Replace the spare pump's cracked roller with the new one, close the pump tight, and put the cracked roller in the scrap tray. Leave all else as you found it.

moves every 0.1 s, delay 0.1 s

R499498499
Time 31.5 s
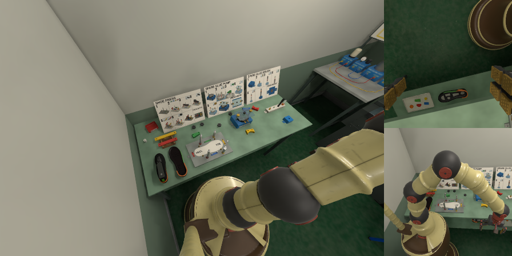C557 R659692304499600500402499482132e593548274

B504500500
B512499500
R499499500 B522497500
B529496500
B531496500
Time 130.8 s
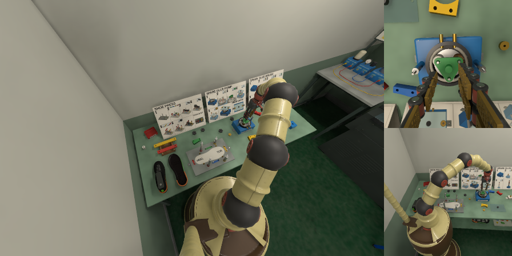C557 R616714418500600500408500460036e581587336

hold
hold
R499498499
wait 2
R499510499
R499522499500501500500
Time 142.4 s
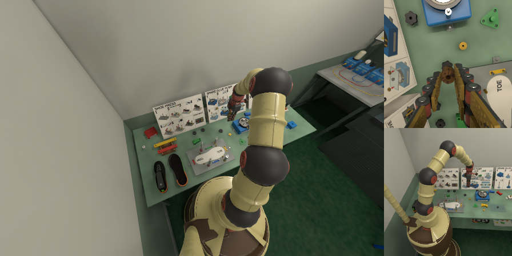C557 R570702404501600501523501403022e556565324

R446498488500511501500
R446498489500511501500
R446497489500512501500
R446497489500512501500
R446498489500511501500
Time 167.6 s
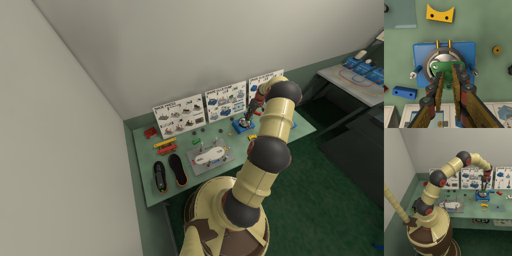C557 R616712415499600499408499460014e581585335

R499515500
R499504498
hold
hold
hold
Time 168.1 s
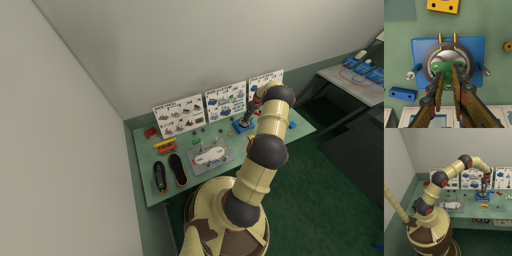C557 R617720418500600500408500460014e582591338

R499499499
R498499499500501500500
R498500498
R499501498500501500500
R499503498
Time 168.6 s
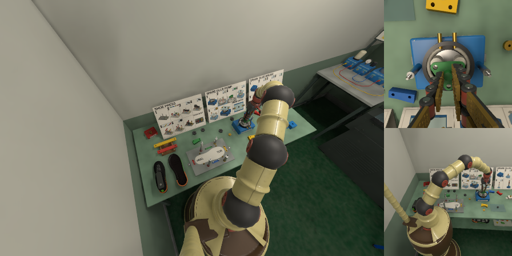C557 R616720418500600500408500461014e582591338

R499503499
R499503499
R499502499
R499502499
R499501499
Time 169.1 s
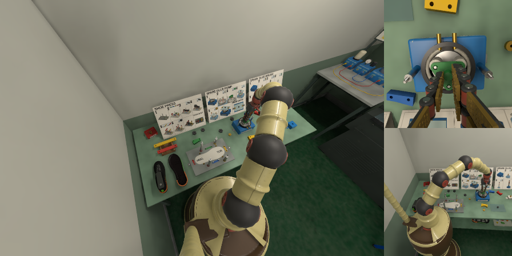C557 R616723418500600500408500462014e582593339

R499500499
hold
hold
R499498499
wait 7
R499498498500500500526
hold
hold
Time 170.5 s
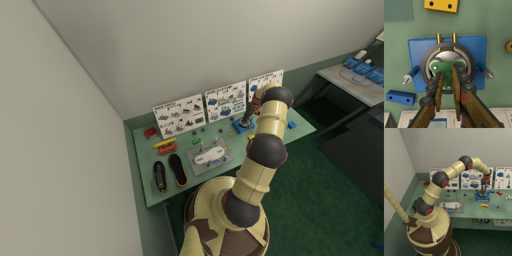C557 R616723418500600500408500462014e582593339

hold
hold
hold
hold
hold
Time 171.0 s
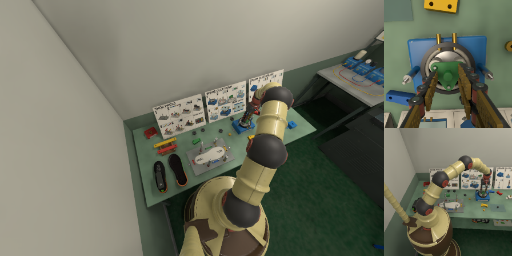C557 R616723418500600500408500462040e582593339

R499496499
R499489499
R501480499
R507472496
R516470491
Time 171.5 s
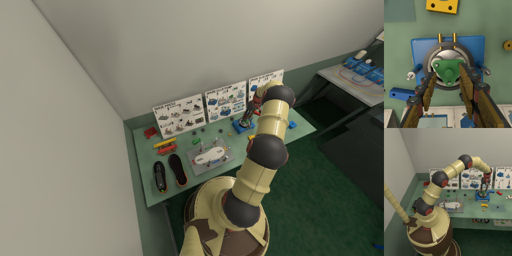C557 R618717418500600500408500462040e583589336

R531478486
R544490481
R550500479
R550504478
R548507478
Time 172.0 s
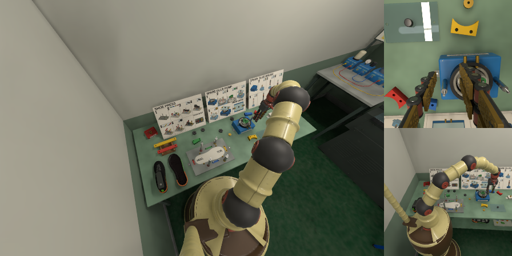C557 R637712410499600500408499461040e591588332

R547509479
R545515479
R542522481
R536532484
R527538487
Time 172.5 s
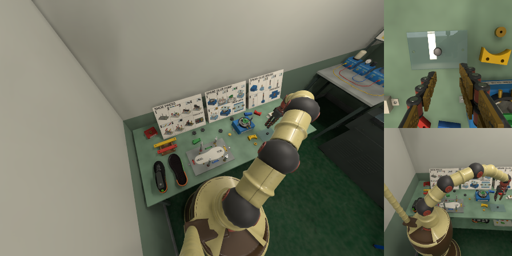C557 R662721401499600500408499461040e605597329

R515536491
R506527495
R500513498
hold
R499498499
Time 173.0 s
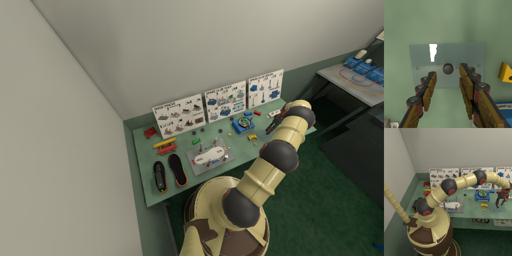C557 R668736398499600500408499461040e610610329

hold
R500501499
R499508499
R499516499
R499519499
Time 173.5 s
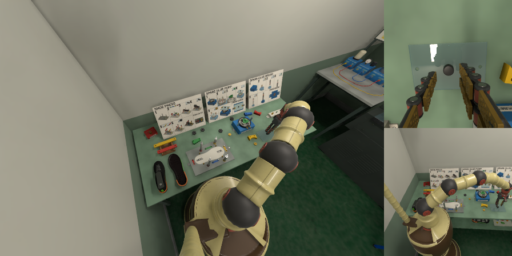C557 R668739398500600500408500462040e611612330

R499516499
R499512498
R498508498
R499503498
hold
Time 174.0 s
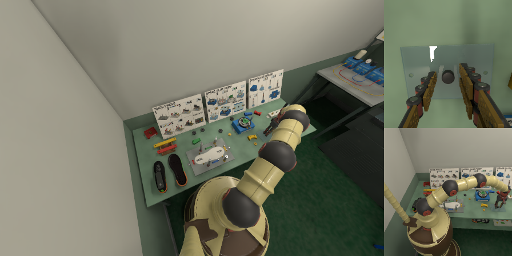C557 R668747398500600500408500462040e612618331

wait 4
R499497498
hold
hold
hold
R499497499500500500477
hold
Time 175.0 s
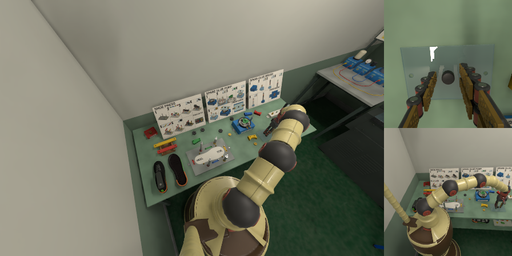C557 R668747398500600500408500462040e612618331

hold
hold
hold
hold
hold
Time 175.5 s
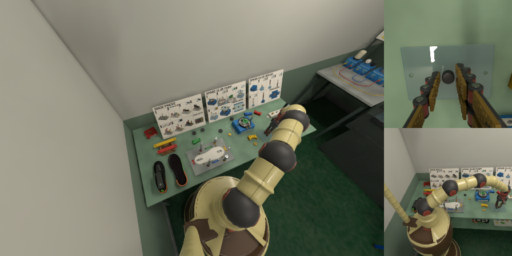C557 R668747398500600500408500462023e612618331

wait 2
R499498499500500500494
R499496499
R499486499
R498473499
R496459500
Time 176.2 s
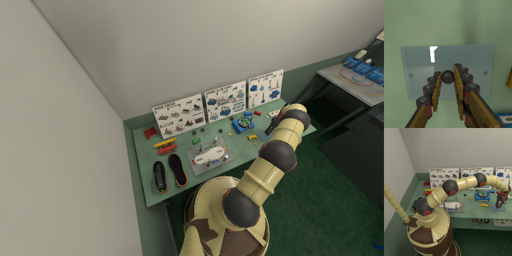C557 R668744398500600500408500461020e611617330

R491451501
R486448504
R480450507
R473455510499499500500
R467459512
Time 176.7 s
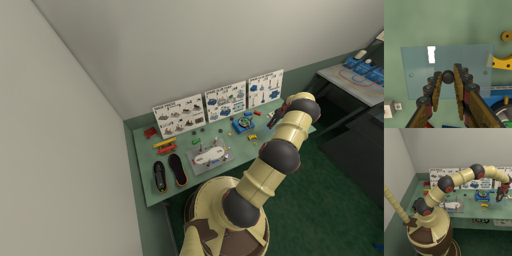C557 R661719400500600500408500461020e606599328

R460466514
R457473515
R454480516
R452485517
R451490518
